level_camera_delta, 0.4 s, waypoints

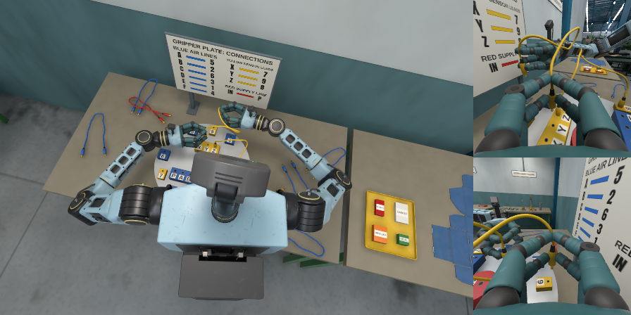R 8 901 611, -94 4 33, 32 -6 94, 0, tips 19 -5 131, 19 8 131, -19 11 128, -19 -11 129. L -69 932 527, 98 0 20, 20 1 -98, 0, tips 19 5 131, 19 -8 132, -19 -11 131, -19 11 131. Base. Camera 1939, 6 91 41, 100 -7 0

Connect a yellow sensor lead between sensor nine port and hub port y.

R465572504500520506500t500523485i500466476m500474485r500526484 L504535501500500500500t500478486i500535475m500533479r500467479 B500500500
